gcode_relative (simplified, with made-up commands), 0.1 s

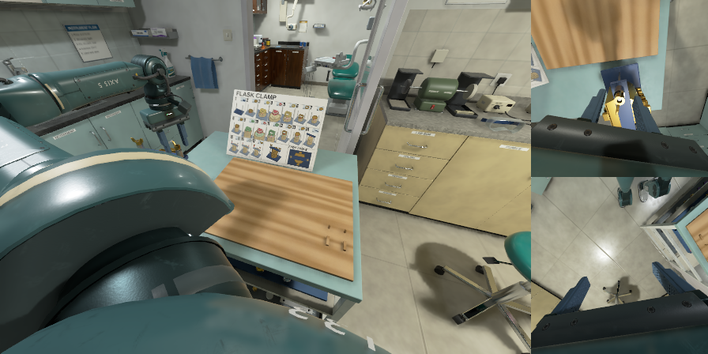R 384 -244 326, 0 0 -100, 0 100 0, 110. L 194 636 211, 0 0 -100, -98 -19 0, 48. Base. Head 50 40. Camera 83 65 516, 49 59 -65, 77 -64 0

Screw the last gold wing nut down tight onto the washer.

T2 G91 G1 X-3.8 Y-8.6 Z-0.1
